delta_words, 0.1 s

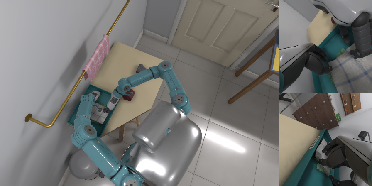R -88 1367 477, -40 92 2, -40 -16 -90, 24, tips 15 27 124, 21 66 126, 4 67 125. L -175 1369 521, -16 98 -9, -31 -14 -94, 25, tips 15 -27 124, 21 -67 125, 4 -67 126. Base. Camera 2213, 9 91 40, 100 -10 0

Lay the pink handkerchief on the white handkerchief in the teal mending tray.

R right 2 up 5 away 5 tipright 1 open 1t500500501i500500500m500500499 L right 2 up 5 away 5 tipaway 2 tipright 1 close 1t500500500i500500500m500500500 B500500500
